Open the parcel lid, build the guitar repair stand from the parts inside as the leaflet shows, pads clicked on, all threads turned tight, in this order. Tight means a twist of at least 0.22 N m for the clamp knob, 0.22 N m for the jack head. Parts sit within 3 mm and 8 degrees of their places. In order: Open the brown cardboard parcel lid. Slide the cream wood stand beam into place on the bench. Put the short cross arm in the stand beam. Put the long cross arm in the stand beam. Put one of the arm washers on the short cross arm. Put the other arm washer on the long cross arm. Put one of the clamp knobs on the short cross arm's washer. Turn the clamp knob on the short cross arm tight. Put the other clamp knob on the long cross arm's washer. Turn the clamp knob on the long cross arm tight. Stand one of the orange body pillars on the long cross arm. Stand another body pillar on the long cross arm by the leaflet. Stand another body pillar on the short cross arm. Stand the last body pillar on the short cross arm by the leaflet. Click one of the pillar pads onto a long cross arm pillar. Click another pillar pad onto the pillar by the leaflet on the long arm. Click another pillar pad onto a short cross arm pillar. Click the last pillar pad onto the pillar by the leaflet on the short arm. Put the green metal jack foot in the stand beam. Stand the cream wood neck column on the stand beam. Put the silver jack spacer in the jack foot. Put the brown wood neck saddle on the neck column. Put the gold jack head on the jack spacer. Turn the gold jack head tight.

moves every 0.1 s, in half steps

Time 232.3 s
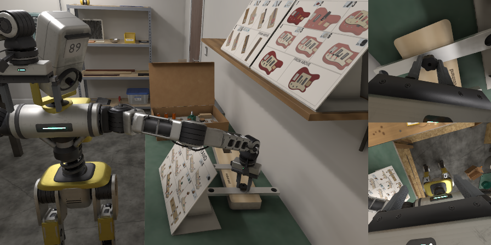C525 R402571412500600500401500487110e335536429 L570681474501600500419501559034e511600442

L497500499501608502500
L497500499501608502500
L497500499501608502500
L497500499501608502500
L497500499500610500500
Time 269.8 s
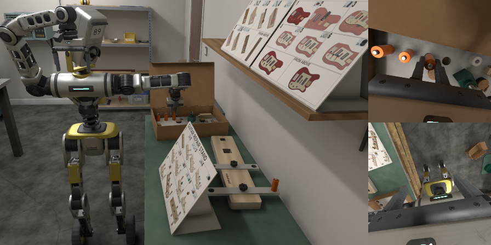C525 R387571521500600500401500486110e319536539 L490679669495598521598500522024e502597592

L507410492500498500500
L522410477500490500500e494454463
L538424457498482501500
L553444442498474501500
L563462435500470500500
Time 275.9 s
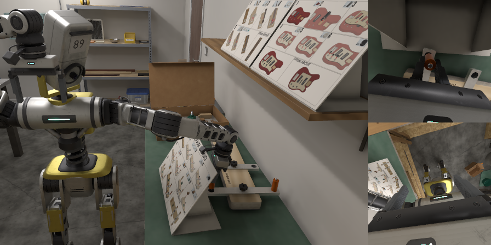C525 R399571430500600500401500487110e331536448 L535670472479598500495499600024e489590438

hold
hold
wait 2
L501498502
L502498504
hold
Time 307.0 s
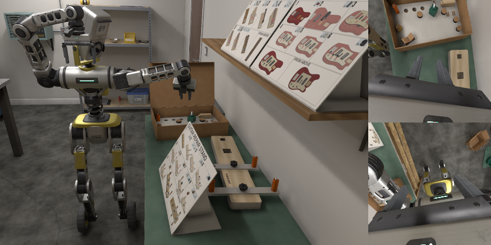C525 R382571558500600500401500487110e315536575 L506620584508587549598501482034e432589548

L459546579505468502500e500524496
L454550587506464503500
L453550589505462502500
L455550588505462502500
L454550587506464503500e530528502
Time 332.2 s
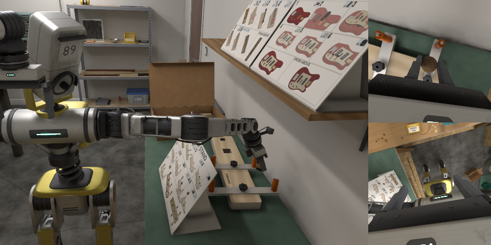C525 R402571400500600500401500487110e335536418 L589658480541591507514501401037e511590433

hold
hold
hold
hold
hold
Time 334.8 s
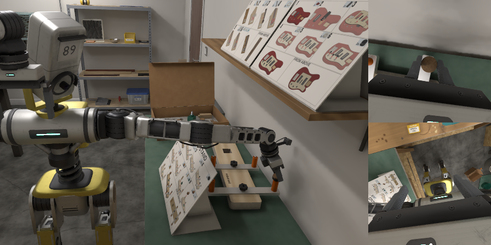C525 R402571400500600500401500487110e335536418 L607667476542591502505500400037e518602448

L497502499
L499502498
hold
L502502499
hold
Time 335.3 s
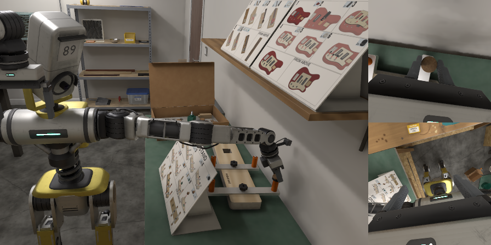C525 R402571400500600500401500487110e335536418 L607667475542591502505500400037e518602448

L500506500
L500510500
hold
L500500500
hold
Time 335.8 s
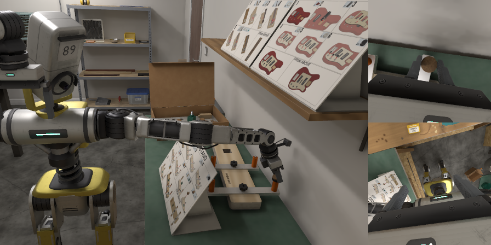C525 R402571400500600500401500487110e335536418 L606668475542591502505500400037e518603448

hold
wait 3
L500502500
L501506502
L501510502
L500516500
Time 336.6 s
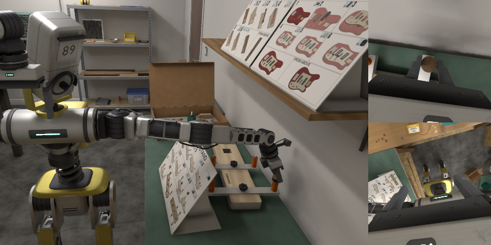C525 R402571400500600500401500487110e335536418 L606668475543590502505500400037e518603449

L500520500
L501526502
L501528502
L504506500500500500500
L503506501499500503500
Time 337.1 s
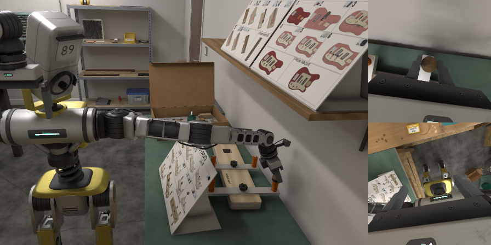C525 R402571400500600500401500487110e335536418 L606668475544590503505501400037e518603448

L502506499
hold
hold
hold
L502502499500500500500
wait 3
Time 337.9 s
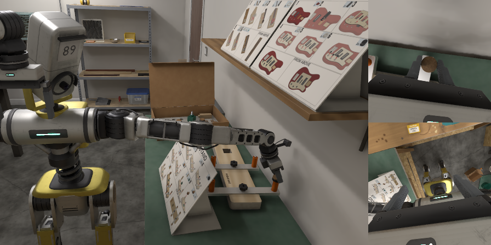C525 R402571400500600500401500487110e335536418 L607668475543590503505501400037e518603448

hold
L500500500
hold
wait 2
L500500500500500500510
hold
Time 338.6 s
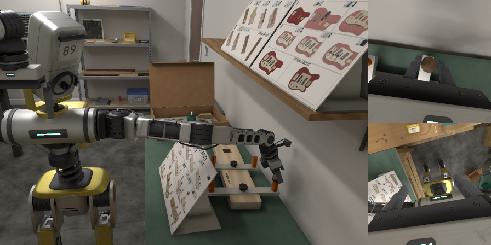C525 R402571400500600500401500487110e335536418 L607668475543590503505501400047e518603448

hold
hold
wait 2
L496480502499500503500
L486462508497500504500
L459458520499502510500
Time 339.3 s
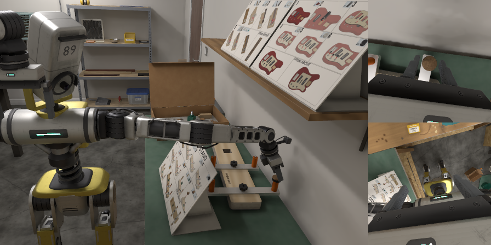C525 R402571400500600500401500487110e335536418 L605664476542591502505500400047e517601447

L432466535500502516500
L417478545500502521500
L410490549499502523500
L407496551500502525500
L406496549499502523500e494482494
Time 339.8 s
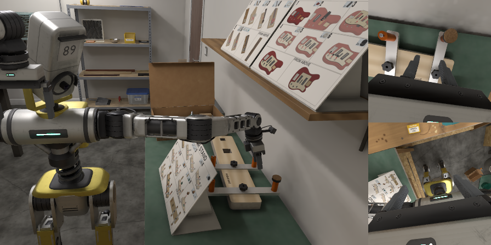C525 R402571400500600500401500487110e335536418 L584658487525597500503500400047e515594441

L406494549501502522500e495482496
L406494549502502524500
L408494548500502525500
L414494547498502522500
L431494537500502516500
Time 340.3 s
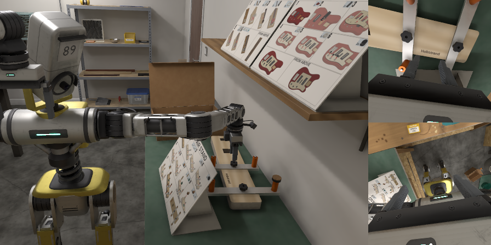C525 R402571400500600500401500487110e335536418 L559657500505600499501499400047e515592442

L451496527500502513500
L474500514
hold
L500500500
hold
hold
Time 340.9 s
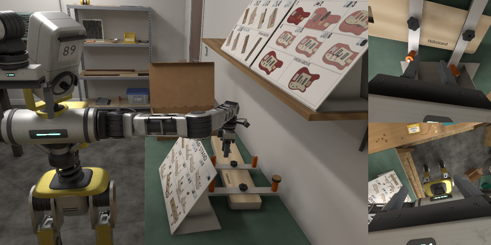C525 R402571400500600500401500487110e335536418 L552656503499600499500499400047e515592442

hold
B498500500
B493500500
B484500500
B475500500
B467500499
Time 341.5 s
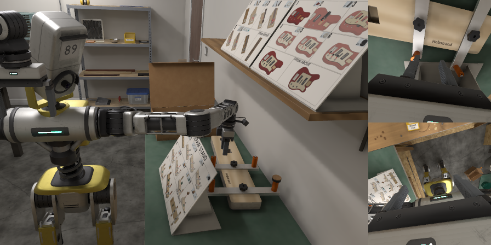C525 R402571406500600500401500487110e334536424 L551656509499600499500499400047e514592448

B461500499
B454500499
B448500500
B442500500
B438500499
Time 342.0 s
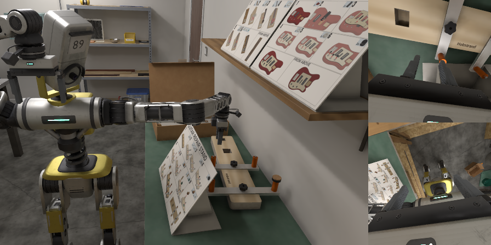C525 R398571432500600500401500487110e331536450 L548656534499600499500499400047e511592474

B434500499
B432500499
B430500499
B429500499
B429500499
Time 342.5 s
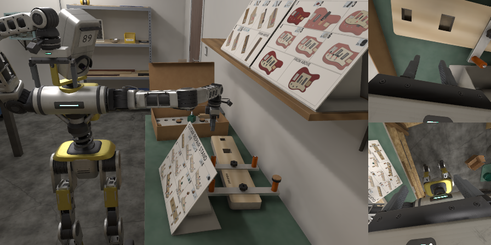C525 R393571469500600500401500488110e326536487 L543656571499600499499499400047e506592510

B431500499
B434500499
B437500499
B441500499
B445500499
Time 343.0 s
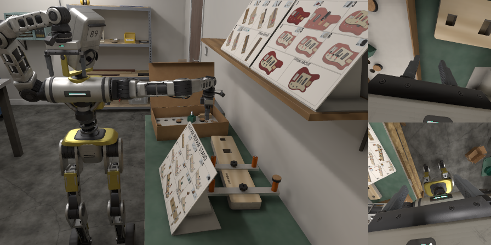C525 R388571505500600500401500488110e321536523 L539656606499600499499499400047e502592545

B451500500
B458500500
B466500500
B473500499
B481500499
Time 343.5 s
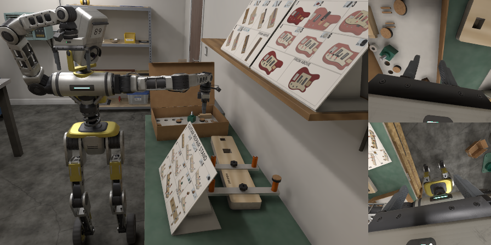C525 R386571526500600500401500488110e319536544 L537656627499600499499499400047e499592567

B489500500
hold
hold
hold
hold
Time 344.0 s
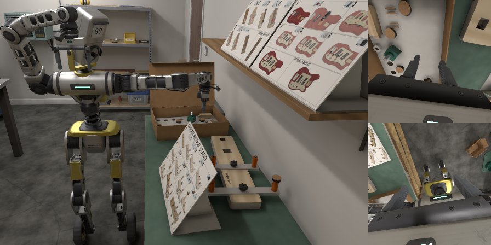C525 R385571528500600500401500488110e318536547 L536656629499600499499499400047e499592569

hold
L484506513501500497500
L467512527501500493500
L450516542499500489500
L438520553499502487500
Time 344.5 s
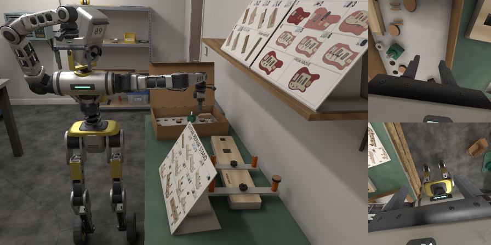C525 R385571528500600500401500488110e318536547 L530658635504600499499499400047e499592570

L434522558499502487500
L434522558499502487500
L431524557501502486500
L431524557501502486500
L435522557499500487500
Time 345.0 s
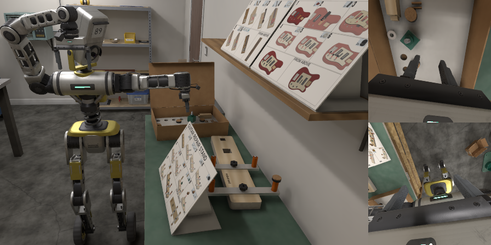C525 R385571529500600500401500488110e318536547 L511664650518598499497500400047e501594580

L440520552499500487500
L450516542500502488500
L464510529501502493500
L481506515
hold
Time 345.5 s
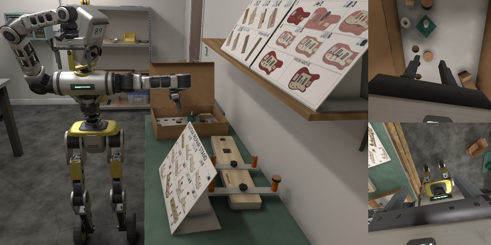C525 R385571529500600500401500488110e318536547 L499668660526597499496500400047e503599592

hold
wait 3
L502500499
hold
hold
hold
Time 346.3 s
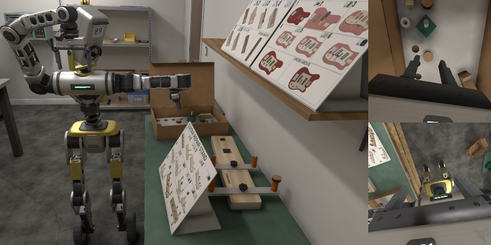C525 R385571529500600500401500488110e318536547 L500668660526597499496500400047e503599592

L499522498
L501546497
L502566499
L502572499
L500564500
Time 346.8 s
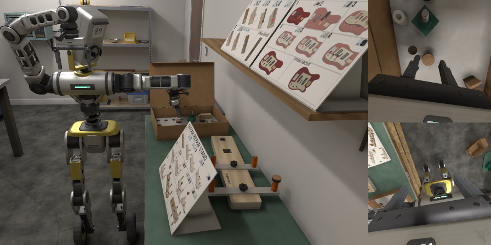C525 R385571529500600500401500488110e318536547 L500681659526597499496500400047e503600595

L500548500
L500534500
L500524500
L500512500
hold
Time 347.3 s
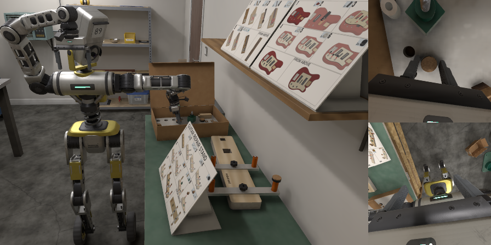C525 R385571529500600500401500488110e318536547 L500690659526597499496500400047e502602599

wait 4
L498500501
hold
hold
hold
L500500500500500500460
L500500500500500500460
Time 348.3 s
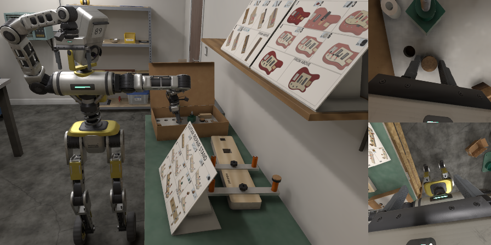C525 R385571529500600500401500488110e318536547 L500690659526597499496500400037e502602599

L500500500500500500490
L500500500500500500490
L500500500500500500490
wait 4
L500472500
L501440497
L506416490500502500500
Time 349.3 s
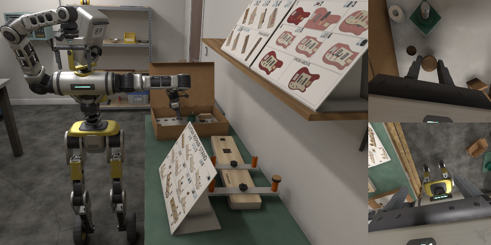C525 R385571529500600500401500488110e318536547 L500681659526597499496500400037e503601596

L512410480500506500500
L522424462500518500500
L530448447500532500500
L536464437500538500500
L539472430498540501500
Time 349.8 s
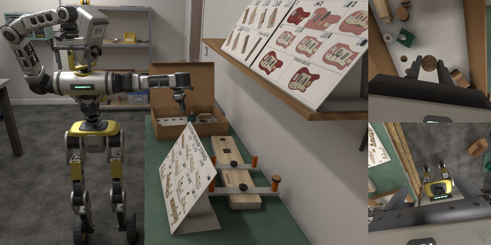C525 R385571529500600500401500488110e318536547 L507665646525597493472501404037e502594582

L540474427498540501500
L540476427499538498500
L540476427499538498500
L540474427500538500500
L539474430500538500500
